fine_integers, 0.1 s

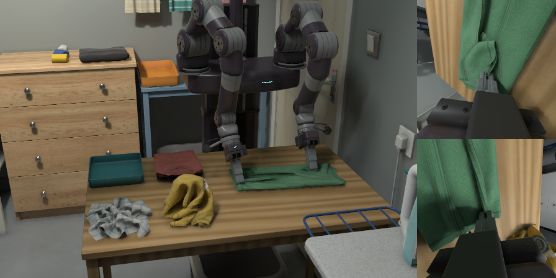R 379 -85 22, 55 11 -83, 84 -4 55, 4. L 341 195 29, 57 0 -82, -82 0 -57, 4. Base. Camera 1830 -455 792, -91 16 -38, 18 98 -1
37929,-8511,2209,19313,19297,7006,433,34114,19526,2863,-18786,18750,-5911,422,0,0,0

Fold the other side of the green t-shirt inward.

37902,-8547,2215,19312,19296,7010,0,34062,19478,2881,-18747,18736,-5892,591,-12,0,0
